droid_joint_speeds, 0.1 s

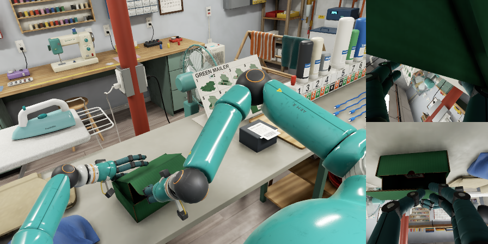R joints 133 31 -95 121 53 -91 31, 489 52 148, 78 2 -62, -4 100 -2, 6, tips 0 -12 145, 12 11 147, -12 11 147. L joints 88 50 -55 63 133 -55 -111, 668 53 108, 15 -89 -44, 57 44 -69, 102, tips 0 61 145, 12 -58 147, -12 -58 146. Torso joints 397. Base. Camera -39 253 674, 75 -44 -49, -55 -83 -9

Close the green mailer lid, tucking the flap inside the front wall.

[-0.15, -0.12, -0.25, -0.10, -0.48, -0.03, 0.16, 0.95, 0.000, 0.000, 0.000, 0.000, 0.000, 0.000, 0.000, 0.000, 0.000, -0.01, 0.00, 0.00, 0.02, -0.01, 0.02, 0.00, 0.21, 0.000, 0.000, 0.000, 0.000, 0.000, 0.000, 0.000, 0.000, 0.000, 0.000, 0.000, 0.000, 0.00]
